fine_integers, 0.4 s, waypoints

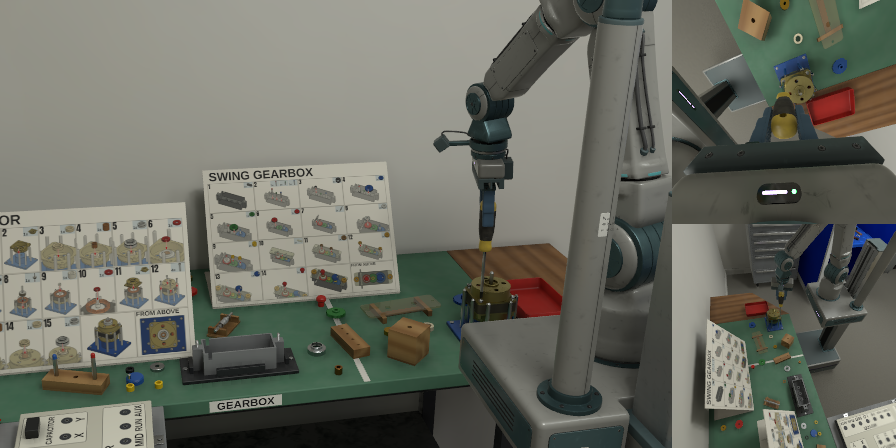R 413 83 273, -1 -6 -100, 97 -26 0, 31. Base. Camera -1018 715 846, 91 -21 -36, -22 -97 2
41335,8295,27316,24639,18856,-676,3112,0,0,0

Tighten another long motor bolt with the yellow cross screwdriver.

41071,8154,27407,13244,27932,-259,2191,2,0,3
